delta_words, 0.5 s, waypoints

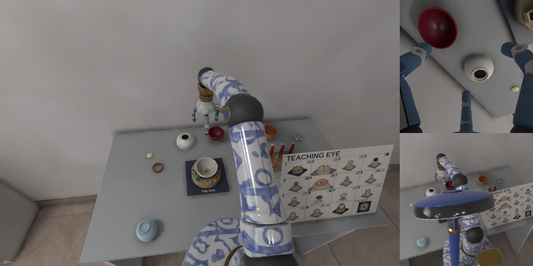R 28 629 650, 0 100 -1, -85 0 -52, 110, tips 0 -63 147, 55 32 147, -54 32 147. Base. Head -4 47. Camera 783, 0 73 68, 100 0 0

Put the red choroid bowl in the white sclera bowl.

R left 1 open 1t500500500i500500500m499500500 B558477527
